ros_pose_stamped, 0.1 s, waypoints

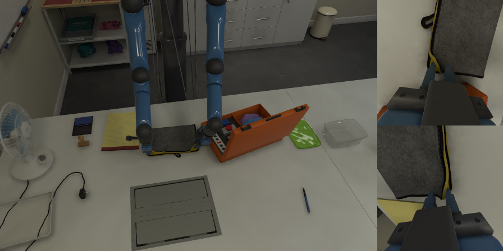R 545 -237 34, -27 -1 -96, 96 -5 -27, 27. L 555 30 37, -24 -34 -91, -97 5 24, 25. Base. Camera 1443 -162 1182, -67 11 -74, 17 99 0
right_pose: {position: {x: 0.5453, y: -0.2372, z: 0.0335}, orientation: {x: -0.717, y: -0.683, z: 0.100, w: 0.092}}
right_gripper: {position: 0.0274}
left_pose: {position: {x: 0.5549, y: 0.0301, z: 0.0366}, orientation: {x: 0.688, y: -0.693, z: 0.035, w: 0.211}}
left_gripper: {position: 0.0253}
base: {forward: 0.0000, left: 0.0000, turn_left: 0.000}

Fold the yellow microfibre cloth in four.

right_pose: {position: {x: 0.5475, y: -0.2372, z: 0.0438}, orientation: {x: -0.717, y: -0.684, z: 0.100, w: 0.092}}
right_gripper: {position: 0.0320}
left_pose: {position: {x: 0.5581, y: 0.0307, z: 0.0483}, orientation: {x: 0.689, y: -0.693, z: 0.033, w: 0.211}}
left_gripper: {position: 0.0298}
base: {forward: 0.0000, left: 0.0004, turn_left: 0.000}
